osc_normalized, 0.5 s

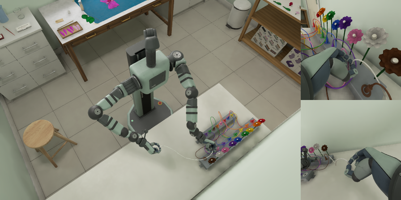R 510 -255 173, 30 82 -49, 94 -34 1, 0, tips 14 30 91, 16 44 92, 6 37 56, -8 35 49. L 729 49 63, 81 -33 -49, -34 -94 8, 0, tips 15 -30 90, 16 -44 92, 6 -38 53, -8 -36 47. Base. Camera 850 -533 1570, -43 27 -86, 58 82 -3

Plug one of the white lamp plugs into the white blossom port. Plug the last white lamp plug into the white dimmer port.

[0.000, 0.000, 0.000, 0.000, 0.000, 0.000, 1.00, 0.000, 0.000, 0.000, 0.000, 0.000, 0.000, 0.000, 0.000, 0.000, 0.000, 0.000, 0.000, 0.009, 0.001, -0.066, 0.000, 0.000, 0.000, 1.00, 0.000, 0.000, 0.000, 0.000, 0.000, 0.000, 0.000, 0.000, 0.000, 0.000, 0.000, 0.000, 0.000, 0.000, 0.000]
